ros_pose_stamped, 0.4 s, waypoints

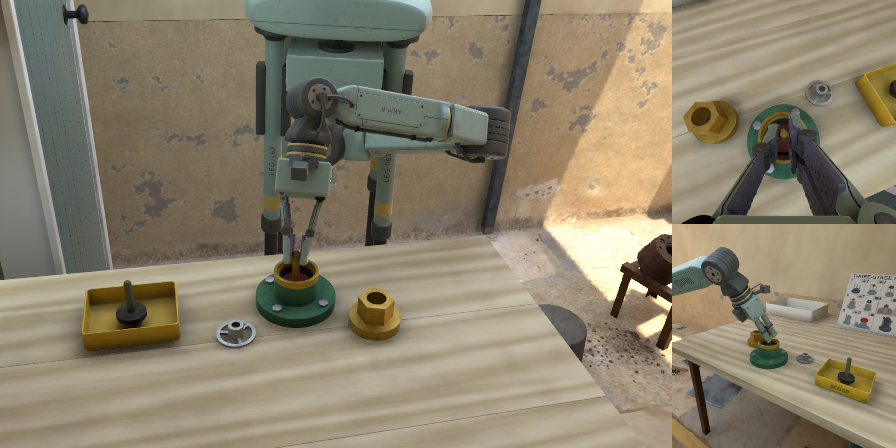R 698 -43 95, 54 -4 -84, -9 -100 0, 11. Camera 1602 6 728, -84 1 -54, -2 100 5
pose: {position: {x: 0.6980, y: -0.0426, z: 0.0954}, orientation: {x: 0.958, y: -0.041, z: 0.285, w: 0.010}}
gripper: {position: 0.0113}

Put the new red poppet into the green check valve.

pose: {position: {x: 0.6981, y: -0.0426, z: 0.0957}, orientation: {x: 0.958, y: -0.046, z: 0.285, w: 0.012}}
gripper: {position: 0.0425}
